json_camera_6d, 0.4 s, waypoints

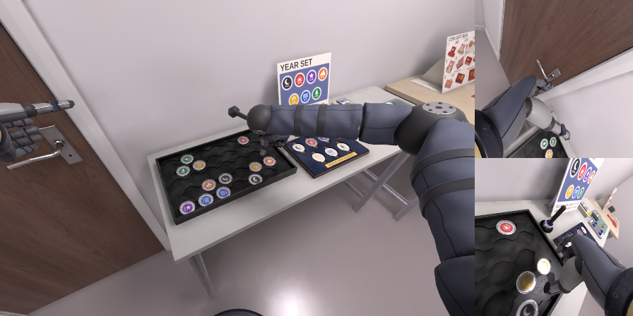R 110 -28 689, 0 69 72, 59 -58 55, 30, tips 15 16 107, 16 78 108, 7 44 74, -10 40 66, -21 39 60. L -364 -81 373, 17 -40 90, 91 -28 -30, 96, tips 15 12 123, 21 -106 124, 4 -106 125, -13 -107 122, -28 -104 102. Camera 1425, 0 -70 -72
{"right": {"position": [0.110, -0.028, 0.689], "rotation": [-0.804, -0.429, 0.412, 0.595, -0.583, 0.553], "gripper": 0.030, "thumb": [0.015, 0.016, 0.107], "index": [0.016, 0.078, 0.108], "middle": [0.007, 0.044, 0.074], "ring": [-0.010, 0.040, 0.066], "little": [-0.021, 0.039, 0.060]}, "left": {"position": [-0.364, -0.081, 0.373], "rotation": [-0.366, -0.875, -0.316, 0.915, -0.276, -0.296], "gripper": 0.096, "thumb": [0.015, 0.012, 0.123], "index": [0.021, -0.106, 0.124], "middle": [0.004, -0.106, 0.125], "ring": [-0.013, -0.107, 0.122], "little": [-0.028, -0.104, 0.102]}}

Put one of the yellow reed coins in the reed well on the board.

{"right": {"position": [0.064, 0.011, 0.695], "rotation": [-0.743, -0.478, 0.468, 0.669, -0.535, 0.516], "gripper": 0.031, "thumb": [0.016, 0.016, 0.107], "index": [0.016, 0.078, 0.108], "middle": [0.007, 0.044, 0.075], "ring": [-0.010, 0.041, 0.066], "little": [-0.021, 0.039, 0.059]}, "left": {"position": [-0.364, -0.081, 0.372], "rotation": [-0.360, -0.879, -0.312, 0.914, -0.267, -0.304], "gripper": 0.096, "thumb": [0.015, 0.012, 0.123], "index": [0.021, -0.106, 0.124], "middle": [0.004, -0.106, 0.125], "ring": [-0.013, -0.107, 0.122], "little": [-0.028, -0.104, 0.102]}}
